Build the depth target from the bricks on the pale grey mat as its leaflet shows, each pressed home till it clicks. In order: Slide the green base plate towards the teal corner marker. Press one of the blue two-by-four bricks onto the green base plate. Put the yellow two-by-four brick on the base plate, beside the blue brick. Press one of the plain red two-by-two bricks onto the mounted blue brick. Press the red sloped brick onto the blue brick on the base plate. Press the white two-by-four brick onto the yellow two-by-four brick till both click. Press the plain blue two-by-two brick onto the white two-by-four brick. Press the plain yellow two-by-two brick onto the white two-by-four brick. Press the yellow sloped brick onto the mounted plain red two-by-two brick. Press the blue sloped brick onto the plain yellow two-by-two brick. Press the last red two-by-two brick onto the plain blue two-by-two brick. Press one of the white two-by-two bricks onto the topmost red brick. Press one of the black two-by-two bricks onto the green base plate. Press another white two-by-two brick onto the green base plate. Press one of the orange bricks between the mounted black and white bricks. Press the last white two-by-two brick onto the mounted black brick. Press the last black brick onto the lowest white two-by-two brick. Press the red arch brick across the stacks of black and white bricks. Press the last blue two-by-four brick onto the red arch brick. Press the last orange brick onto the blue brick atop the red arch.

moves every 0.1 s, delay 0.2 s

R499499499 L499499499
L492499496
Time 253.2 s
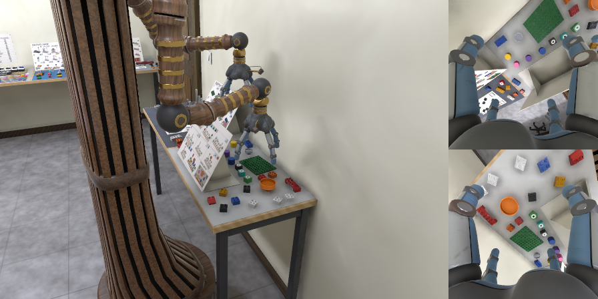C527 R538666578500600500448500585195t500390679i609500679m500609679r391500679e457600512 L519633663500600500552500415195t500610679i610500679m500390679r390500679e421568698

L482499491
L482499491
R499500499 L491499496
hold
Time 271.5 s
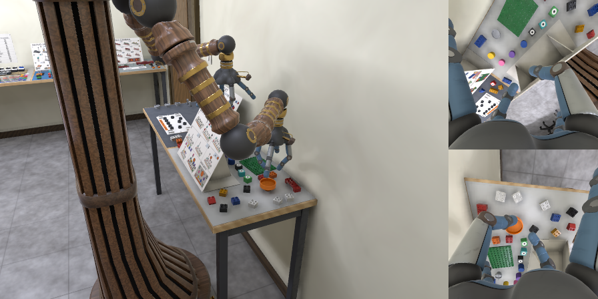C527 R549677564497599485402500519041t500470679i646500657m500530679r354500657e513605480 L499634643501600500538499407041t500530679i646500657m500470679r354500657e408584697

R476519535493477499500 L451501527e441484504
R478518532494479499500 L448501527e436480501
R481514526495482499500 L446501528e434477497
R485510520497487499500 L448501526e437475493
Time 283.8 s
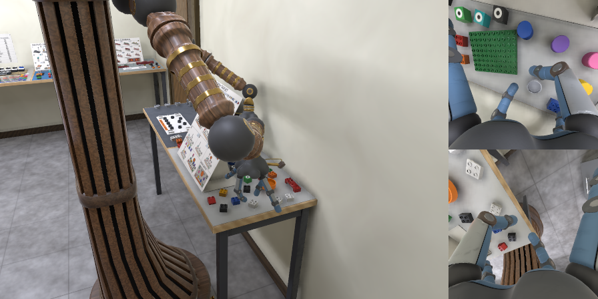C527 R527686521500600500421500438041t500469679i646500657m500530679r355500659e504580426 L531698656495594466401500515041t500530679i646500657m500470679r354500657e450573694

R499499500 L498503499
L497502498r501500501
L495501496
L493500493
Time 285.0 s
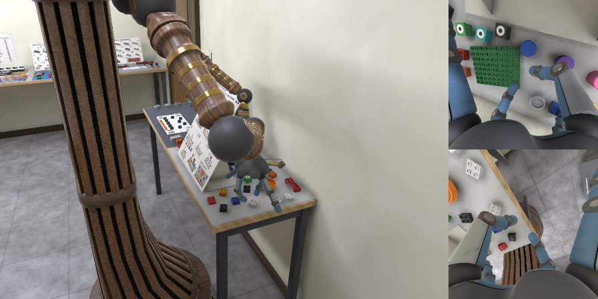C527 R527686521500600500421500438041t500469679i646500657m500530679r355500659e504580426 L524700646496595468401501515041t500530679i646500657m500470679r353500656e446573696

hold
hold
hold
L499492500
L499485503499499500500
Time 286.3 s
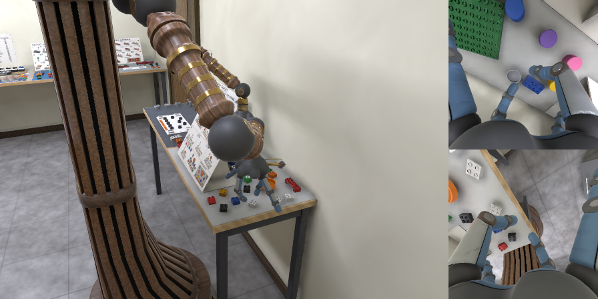C527 R527686521500600500421500438041t500469679i646500657m500530679r355500659e504580426 L527698672502600491402500480041t500530679i646500657m500470679r354500658e445566700

L502503517506493501500e508500496
L501502511504496501500e507501496
L500500504e505501497
L499499501e503500498
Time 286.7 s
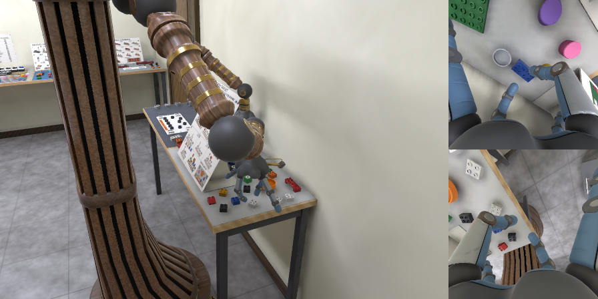C527 R527686521500600500421500438041t500469679i646500657m500530679r355500659e504580426 L529700680500600500405500469041t500530679i646500657m500470679r354500658e448566699

hold
hold
L499499499500499500500
hold
L499503499
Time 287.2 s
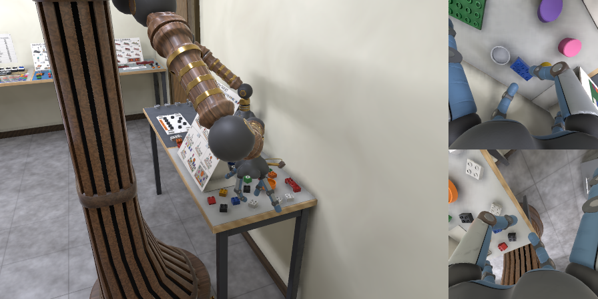C527 R527686521500600500421500438041t500469679i646500657m500530679r355500659e504580426 L529700681500600500405500468041t500530679i646500657m500470679r354500658e448566699

L499511498
L498515497
L498515498
L499513499t500495500m500505500
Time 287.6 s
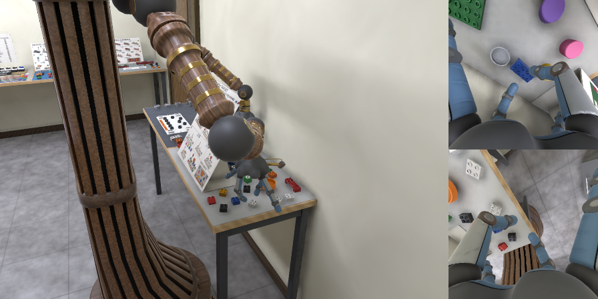C527 R527686521500600500421500438041t500469679i646500657m500530679r355500659e504580426 L529704680500600500405500468041t500530679i646500657m500470679r354500658e449569697

L499509500
L499504500t500495500m500505500
Lt500495500m500505500
L499500499t500495500m500505500
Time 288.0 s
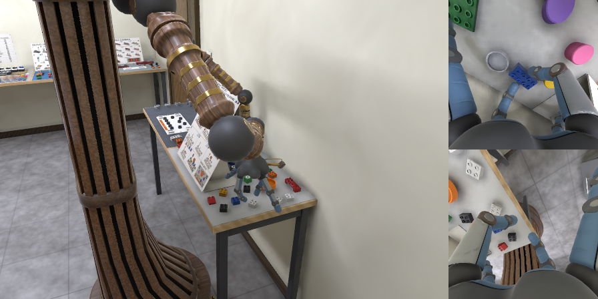C527 R527686521500600500421500438041t500469679i646500657m500530679r355500659e504580426 L529709680500600500405500468033t500526679i646500657m500474679r354500658e449572695

Lt500499500m500502500
L499495500t500489493i497500503m500517490r502500501
L499487500t500477485i493500506m500533477r505500504e501492505
L501480495500499500500t500469478i492500506m500544466r508500507e502488507
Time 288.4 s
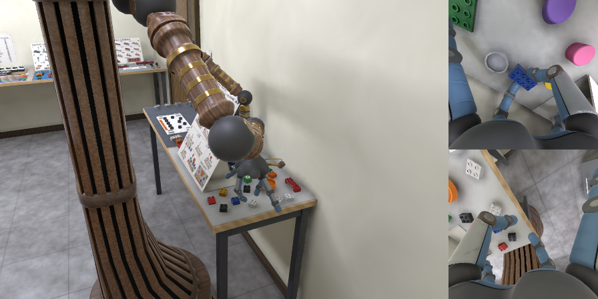C527 R527686521500600500421500438041t500469679i646500657m500530679r355500659e504580426 L529709680500600500405500468029t500524680i646500657m500476680r354500658e449572695

L503476486500497500500t500470480i492500506m500542469r508500506e503488506
L508479474500494500500i492500506r508500506e509493500
L513488460500491500500i492500505r509500507e517502490
L515496451499489500500i492500505e522509482
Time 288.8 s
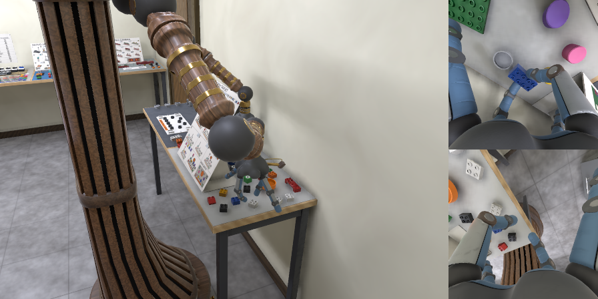C527 R527686521500600500421500438041t500469679i646500657m500530679r355500659e504580426 L530700676500600501406501465024t500522678i637500664m500478678r363500665e450567698

L517500448500489500500i492500505r501500500e523512478
R499500500 L516502451500490500500i492500505e523513476
L513503456500491500500i492500505r501500500e521512477
L511503464500492500500i491500504r505500503e518511478
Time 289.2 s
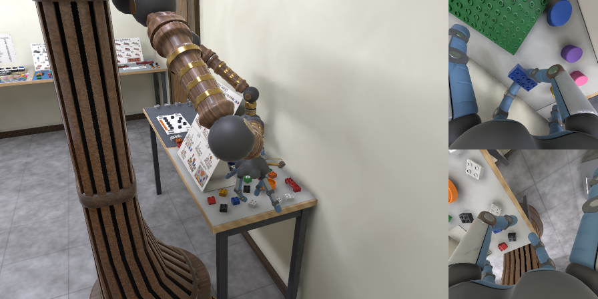C527 R527686521500600500421500438041t500469679i646500657m500530679r355500659e504580426 L537699654500600500413500450024t500522678i628500671m500478678r371500671e459571689

L509505470499494499500i492500504r507500504e514510481
L505506480500496499500
L501509490
L500508497i498500501r504500502
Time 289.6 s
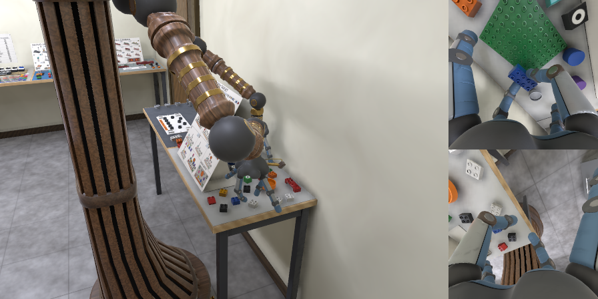C527 R527686521500600500421500438041t500469679i646500657m500530679r355500659e504580426 L543702638500600501420500440024t500522678i617500676m500478678r377500674e466575681

L500505500
L499503500
hold
hold
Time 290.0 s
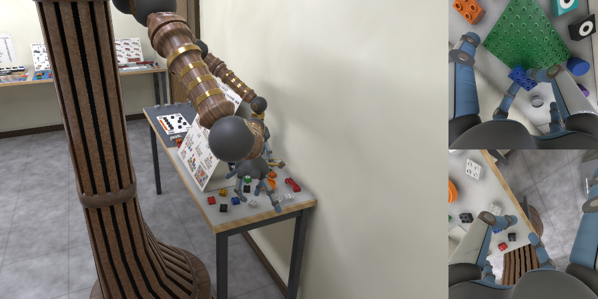C527 R527686521500600500421500438041t500469679i646500657m500530679r355500659e504580426 L543704638500600501420500440024t500522678i616500677m500478678r380500676e466577679

L499499501r502500500
hold
hold
L498500500r502500501
hold
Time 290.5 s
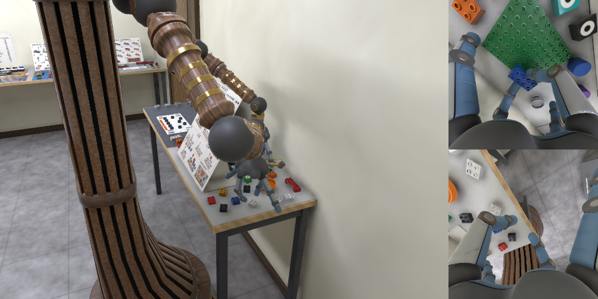C527 R527686521500600500421500438041t500469679i646500657m500530679r355500659e504580426 L543705638500600501420500440024t500522678i616500677m500478678r383500676e466577679

L498501499499500500500
L498503500
hold
L499501500
